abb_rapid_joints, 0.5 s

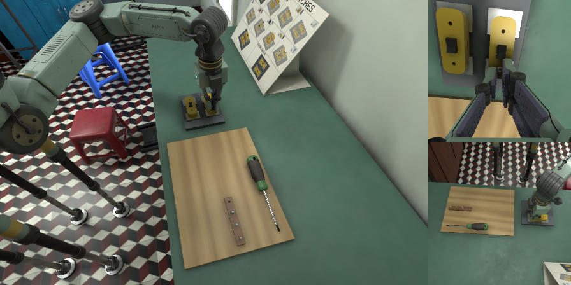R joints -71 99 81 104 -100 -96 43, 691 154 56, 0 0 -100, 97 23 0, 7. Torso joints 547. Camera 651 -358 552, 5 58 -81, 99 -11 -2
MoveAbsJ [-70.9,98.9,81.3,103.6,-100.5,-96.2,42.7], vmax, fine, tool0;
g_MoveTo 6.9;
Set_torso [546.8];

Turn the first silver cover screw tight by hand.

MoveAbsJ [-71.2,95.6,78.7,104.6,-98.2,-99.5,97.7], vmax, fine, tool0;
g_MoveTo 0.0;
